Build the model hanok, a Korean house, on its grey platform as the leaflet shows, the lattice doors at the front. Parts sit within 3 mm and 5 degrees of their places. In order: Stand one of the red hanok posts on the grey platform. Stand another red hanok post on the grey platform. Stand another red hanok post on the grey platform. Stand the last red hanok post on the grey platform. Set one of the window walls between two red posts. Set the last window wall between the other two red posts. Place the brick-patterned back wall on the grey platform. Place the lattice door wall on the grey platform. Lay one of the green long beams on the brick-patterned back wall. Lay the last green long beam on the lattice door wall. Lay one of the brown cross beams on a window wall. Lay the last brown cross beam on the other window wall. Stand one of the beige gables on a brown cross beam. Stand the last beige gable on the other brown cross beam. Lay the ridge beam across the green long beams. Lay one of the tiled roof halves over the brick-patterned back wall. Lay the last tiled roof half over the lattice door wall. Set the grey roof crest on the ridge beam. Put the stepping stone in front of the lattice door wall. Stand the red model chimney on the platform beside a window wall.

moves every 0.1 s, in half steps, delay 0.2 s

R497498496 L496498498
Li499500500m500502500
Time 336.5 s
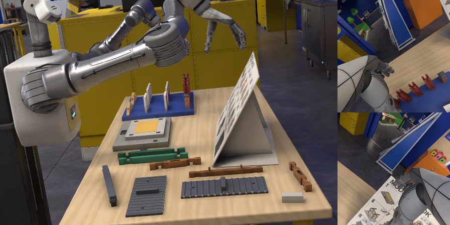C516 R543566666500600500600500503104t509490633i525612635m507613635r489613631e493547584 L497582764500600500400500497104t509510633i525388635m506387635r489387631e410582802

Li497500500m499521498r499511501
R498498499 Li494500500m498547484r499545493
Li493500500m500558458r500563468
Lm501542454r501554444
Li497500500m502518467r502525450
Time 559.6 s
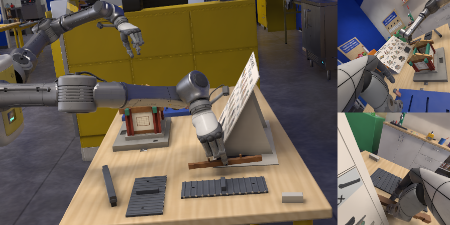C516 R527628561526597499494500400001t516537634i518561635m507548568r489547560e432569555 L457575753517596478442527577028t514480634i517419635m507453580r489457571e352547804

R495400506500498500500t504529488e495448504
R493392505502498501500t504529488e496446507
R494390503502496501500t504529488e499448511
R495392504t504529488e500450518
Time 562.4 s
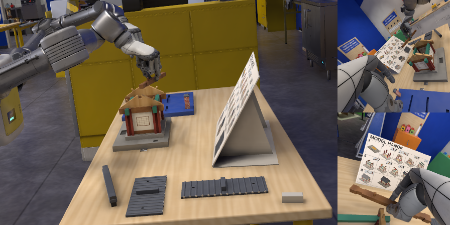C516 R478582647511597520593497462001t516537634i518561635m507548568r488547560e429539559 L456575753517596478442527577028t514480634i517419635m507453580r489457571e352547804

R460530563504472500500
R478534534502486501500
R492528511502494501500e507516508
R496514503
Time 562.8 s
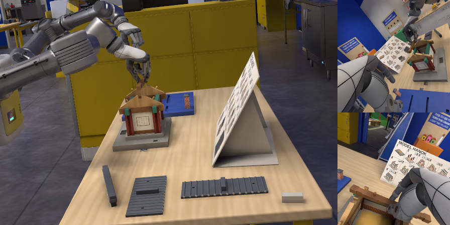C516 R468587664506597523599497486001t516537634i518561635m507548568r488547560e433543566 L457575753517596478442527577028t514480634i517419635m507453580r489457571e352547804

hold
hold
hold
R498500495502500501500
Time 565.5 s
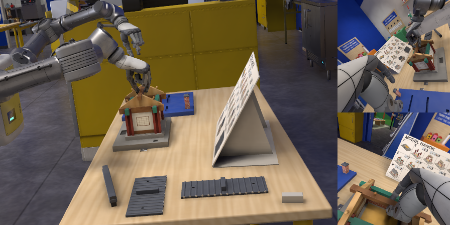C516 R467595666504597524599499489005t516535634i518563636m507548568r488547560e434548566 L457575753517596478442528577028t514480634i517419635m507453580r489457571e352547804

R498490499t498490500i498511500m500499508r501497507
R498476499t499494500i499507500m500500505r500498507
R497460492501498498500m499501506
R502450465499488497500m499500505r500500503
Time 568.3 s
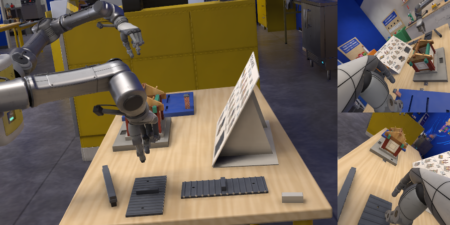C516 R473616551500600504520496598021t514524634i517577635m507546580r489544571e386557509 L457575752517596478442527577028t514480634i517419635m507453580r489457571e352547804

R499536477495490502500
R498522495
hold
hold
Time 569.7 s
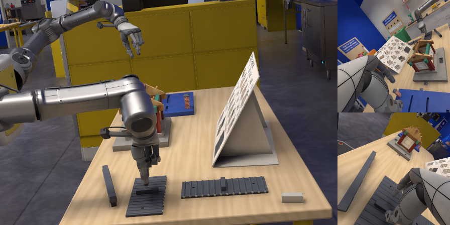C516 R473626539500600500504500600021t514524634i517577635m507546580r489544571e390563511 L457575752517596478442527577028t514480634i517419635m507453580r489457571e352547804

R498534499t501503501i500495500e510516503
R497520501t501503501i500495500e505508503
R497506501t501503500i500495500
Rt501505500i500495500
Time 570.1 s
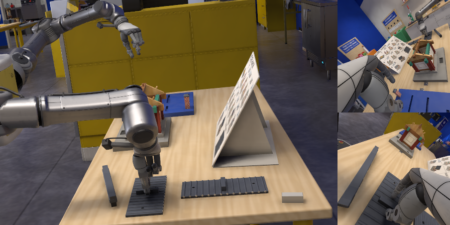C516 R473633539499600500504500600015t515528634i517573636m507546580r489544571e391566511 L457575752517596478442527577028t514480634i517419635m507453580r489457571e352547804

R498500499t501505500i500494500
Rt501504500i500494500
Rt501505500i501494500
Rt501505500i501493500
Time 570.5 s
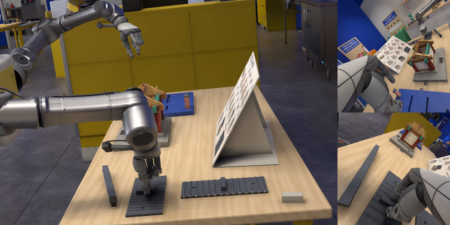C516 R473634539500600500504500600007t516533634i517567636m507547580r489544571e391566511 L457575752517596478442527577028t514480634i517419635m507453580r489457571e352547804

Rt500500499i501493500
Rt500499499i501492499
R498498499t501513496i502487495m500500499r500500499
R498486499t503526492i504478490m500500497r500500497
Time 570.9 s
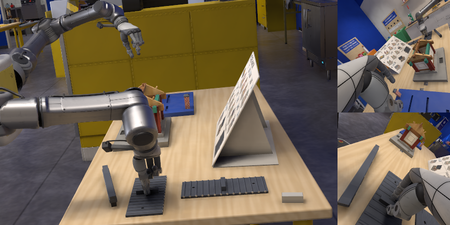C516 R473634539500600500504500600002t516535635i517561637m507547580r489544571e391566511 L457575752517596478442527577028t514480634i517419635m507453580r489457571e352547804

R498472499t505536485i506472484m500500496
R497462501t504533486i506471484r500500497
R497462501t503531487i506469484m500500497r500500497
R499476502t503531487m500500497r500500497
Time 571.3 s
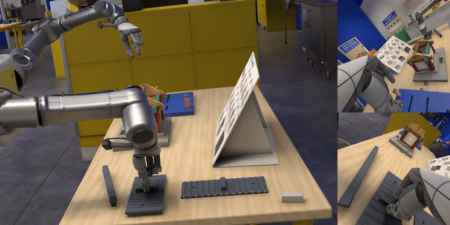C516 R473631539500600500504500600000t516538634i517560636m507547578r489544569e391565511 L457575752517596478442527577028t514480634i517419635m507453580r489457571e352547804

Rt503531487m500500497r500500497
Rt503531487m500500497r500501497
Rt503530487m500500497r500501497
R497494501t503530487i506468483m500500497r500501497
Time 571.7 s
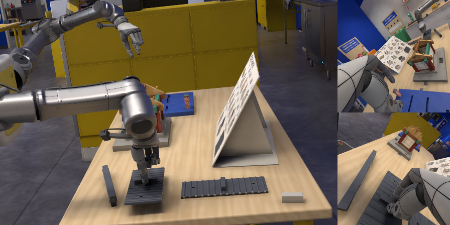C516 R473627539500600500504500600000t517538634i518560636m507547574r489544565e390563511 L457575752517596478442527577028t514480634i517419635m507453580r489457571e352547804

R498484508t503530487m500500497
R501472521501500503500t503530487m500501497r500501498
R504462549501500507500t503530487
R506454575500500509500t503530487m500501498r500502499
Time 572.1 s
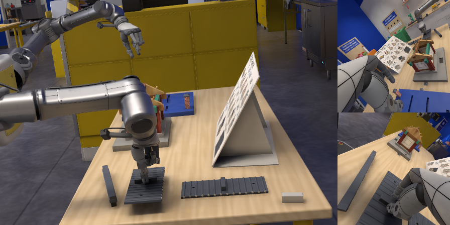C516 R473626540500600500504500600000t517539634i518560636m507547570r489545562e390563511 L457575752517596478442527577028t514480634i517419635m507453580r489457571e352547804

R507450590502500510500t503530487e535486523
R507448594502500510500t503530487e538484527
R507448594501500512500t503530487e542486531
R505448593501502512500t503530487e546488533
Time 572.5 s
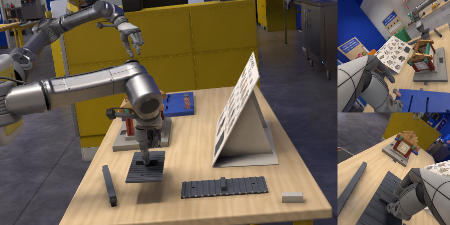C516 R474617554494600500504500600000t517539634i517560636m507548568r489547560e395560514 L457575752517596478442527577028t514480634i517419635m507453580r489457571e352547804

R507448594502502510500t503530487e547490536
R507448594503500511500t503530487e548490541
R507448594503500511500t503530487e548486546
R508448592502502510500t503530487e549486548
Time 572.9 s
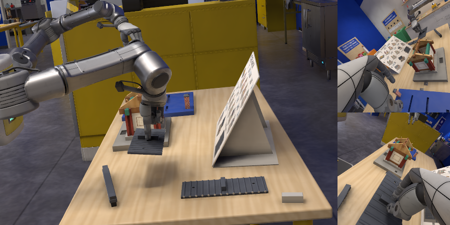C516 R476606574485599501505500600000t517539634i517560636m507548568r489547560e403557520 L457575752517596478442527577028t514480634i517419635m507453580r489457571e352547804

R506448591502502510500t503530487e550486551
R505448593501500512500t503530487e548480559
R507452594501500512500t503530487e550482564
R508456597503502511500t503530487e549486566
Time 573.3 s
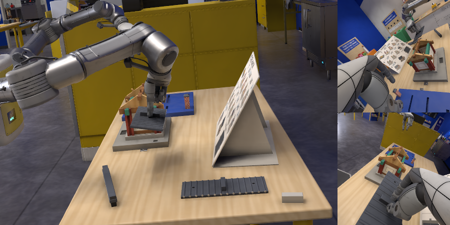C516 R477595594477597502505499600000t517539634i517560636m507548568r489547560e413553530 L457575753517596478442527577028t514480634i517419635m507453580r489457571e352547804

R507466599503502511500t503530487e549488571
R506480600501500512500t503530487
R507488603501500512500t503530487
R508494606502502513500t503530487
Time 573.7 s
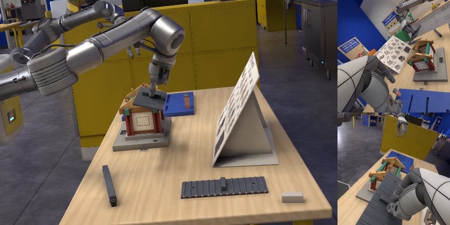C516 R479586615468595503506499600000t517538634i517560636m507548568r489547560e423549544 L457575753517596478442527577028t514480634i517419635m507453580r489457571e352547804

R508502606502502513500t503530487e539506588
R509506604502502510500t503530487e534506590
R507506603502502510500t503530487e531508595
R508510601503500511500t502530487e528514603
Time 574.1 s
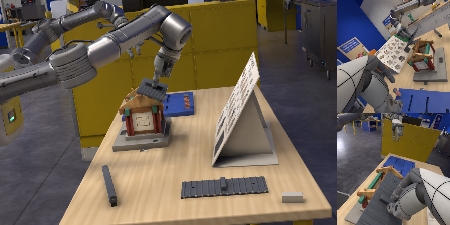C516 R481585638459591503506499600000t517538634i517560636m507548568r489547560e433550562 L457575753517596478442527577028t514480634i517419635m507453580r489457571e352547804

R506518591502500510500t502530487e522518600
R505528577501502507500t502530487e518522586
R502534544502502505500t502530487e508528549
R498532512t502530487e506522519
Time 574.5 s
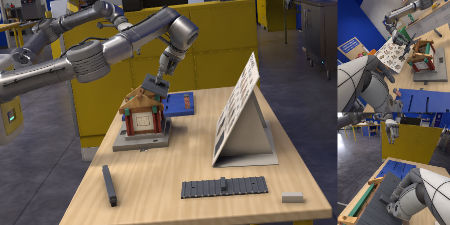C516 R483587660451587504506499600000t517538634i517560636m507548568r489547560e439552582 L457575753517596478442527577028t514480634i517419635m507453580r489457571e352547804

R497520496t502530487
Rt502530487
Rt502530487
Rt502530487
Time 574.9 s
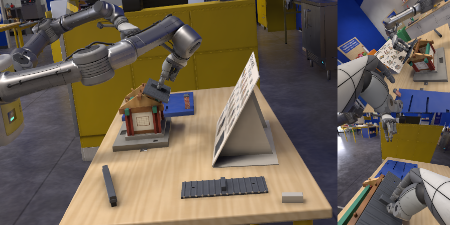C516 R484594666449586505507499600000t517538634i517560636m507548568r489547560e440556588 L457575752517596478442527577028t514480634i517419635m507453580r489457571e352547804

Rt502530487
Rt502530487
R498498495t502530487
R497498494t502530487
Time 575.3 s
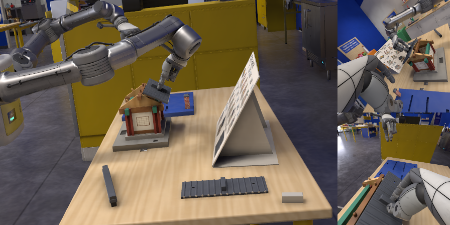C516 R484594666449586505507499600000t517538634i517560636m507548568r489547560e440556587 L457575753517596478442528577028t514480634i517419635m507453580r489457571e352547804

Rt502530487
Rt502530487
Rt502530487
Rt502530487
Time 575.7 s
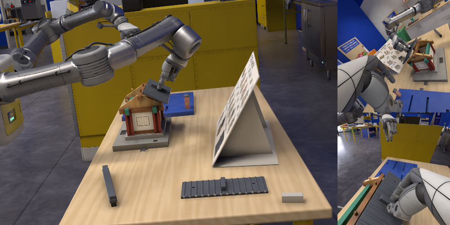C516 R484594666449586505507499600000t517538634i517560636m507548568r489547560e440556587 L457575753517596478442528577028t514480634i517419635m507453580r489457571e352547804

R496498498t502530487
R494502499501498498500t502530487
R494504499t502530487
R492508498t502530487
R490510497t502530487
R490510497t502530487
R492504498t502530487
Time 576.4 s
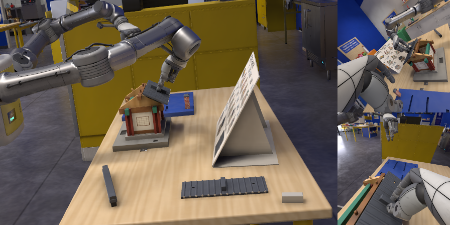C516 R483595666450586505506498600000t517538634i517560636m507548568r489547560e440557586 L457575753517596478442528577028t514480634i517419635m507453580r489457571e352547804

Rt502530487
R496500498t502530487
Rt502530487
Rt502530487
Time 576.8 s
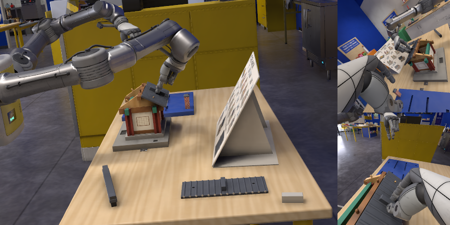C516 R482597666450586505507498600000t517538634i517560636m507548568r489547560e440558584 L457575753517596478442528577028t514480634i517419635m507453580r489457571e352547804

R496500498500498500500t501516495i503483494
R496502498t500499500i500499500
Ri500501500
hold
R496500498t500500499i500501500
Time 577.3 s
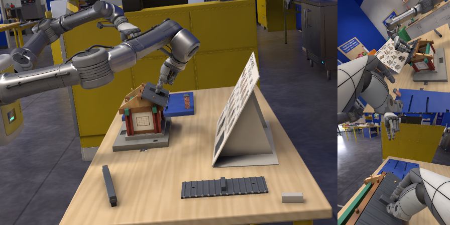C516 R482597666449586504506498600001t516537634i518561636m507548568r489547560e440558585 L457575753517596478442528577028t514480634i517419635m507453580r489457571e352547804

Rt500499500i500501500
R499498497t499496500i499505500m500500501
Rt499492500i498511499m500500502r500498505
R499496497t498490500i498516498m500499508
R499494497t498490500i499513499m500499505r500499506
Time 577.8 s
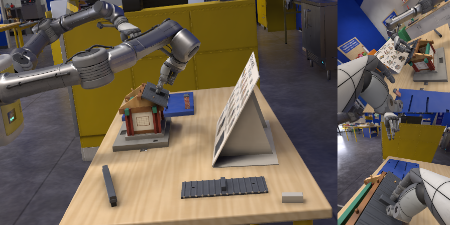C516 R482597666449586504506498600006t516534634i517564636m507548568r489547560e440558585 L457575753517596478442528577028t514480634i517419635m507453580r489457571e352547804

R501484498t498490500i500510500m500499508r500499506
R508470497t498490500i500508501m500500506r500499505
R515464476500500496500t498489500i500509501r500499504
R519470442500500487500t498489500i500510500r500499502
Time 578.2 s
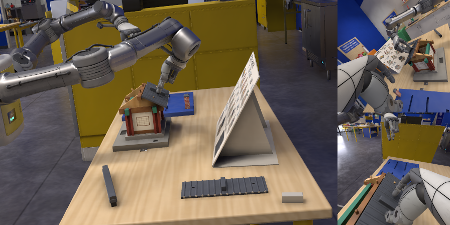C516 R483595666449586504506498600026t514521634i516580635m507547576r489545569e440557586 L457575753517596478442527577028t514480634i517419635m507453580r489457571e352547804

R521486412499500479500t498489500i500510500m500500501e489482440
R524504398498502478500t498489500i500511500
R524516398498502478500t498489499i500511500
R525522400499500477500t499494500
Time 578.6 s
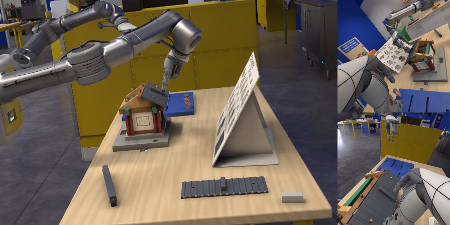C516 R488591652459591504506498600046t512508634i516592636m507547580r489543571e438553579 L457575753517596478442528577028t514480634i517419635m507453580r489457571e352547804

R525524400497500476500e483504437
R525524400497500476500e480504440
R524522398499500477500t500501500e479510441
R524522398499500477500e478516443
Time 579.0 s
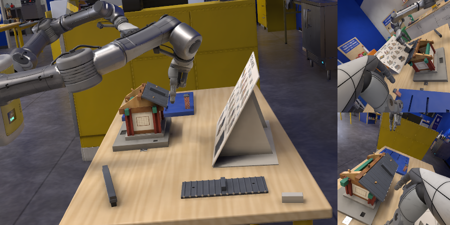C516 R494596631475597503506499600058t510500634i516602635m507547580r489543571e434554563 L457575753517596478442528577028t514480634i517419635m507453580r489457571e352547804

R526524399499500477500e478516448
R525526400498500478500e475516453
R525524400497500476500e476512456
R523524399497500476500
